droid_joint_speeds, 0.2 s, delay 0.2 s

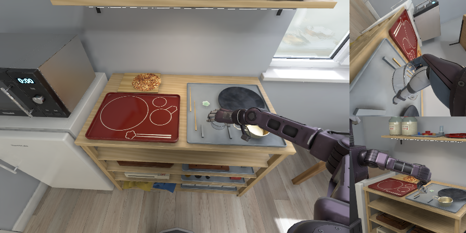R joints 50 63 -74 83 103 -22 -71, 549 -300 915, 43 -12 -89, 47 88 10, 81, tips 13 -9 104, 19 89 104, 3 84 105, -11 84 102, -23 79 90. Torso joints 765. Base. Head -10 48. Camera 128 -17 1484, 65 -11 -75, -17 -98 0

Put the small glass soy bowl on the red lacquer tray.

[-0.02, -0.04, 0.04, -0.09, 0.08, -0.04, -0.10, 0.16, 0.000, 0.000, 0.000, 0.000, 0.000, 0.000, 0.000, 0.000, 0.000, 0.000, 0.000, 0.000, 0.000, 0.000, 0.000, 0.000, 0.136, -0.070, 0.18, 0.00, 0.00]
